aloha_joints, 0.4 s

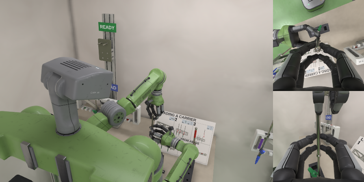R joints 17 5 31 73 121 -104 51, 599 -91 321, 36 93 0, 93 -36 0, 4, tips 19 -10 147, 18 11 147, -18 10 146, -18 -10 146. L joints -28 73 25 21 76 -165 -7, 621 -92 408, 0 0 -100, 36 93 0, 5, tips 18 8 147, 18 -13 147, -18 -6 145, -18 5 146. Torso joints 813. Base. Camera -293 -333 1056, 83 33 -46, 38 -93 2
[-0.491, 1.273, 0.428, 0.370, 1.320, -2.885, -0.129, 0.04, 0.018, 0.008, 0.147, 0.018, -0.013, 0.147, -0.018, -0.006, 0.145, -0.018, 0.005, 0.146, 0.288, 0.092, 0.542, 1.270, 2.115, -1.810, 0.892, 0.03, 0.019, -0.010, 0.147, 0.018, 0.011, 0.147, -0.018, 0.010, 0.146, -0.018, -0.010, 0.146, 0.813, 0.000, 0.000, 0.000]

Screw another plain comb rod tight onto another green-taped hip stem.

[-0.500, 1.287, 0.402, 0.377, 1.323, -2.889, -0.414, 0.00, 0.018, -0.003, 0.142, 0.020, 0.007, 0.139, -0.018, 0.007, 0.139, -0.018, -0.007, 0.139, 0.240, -0.164, 0.604, 1.530, 1.799, -1.402, 0.825, 0.00, 0.019, 0.011, 0.136, 0.018, -0.019, 0.130, -0.018, -0.016, 0.131, -0.018, 0.017, 0.130, 0.813, 0.000, 0.000, 0.000]
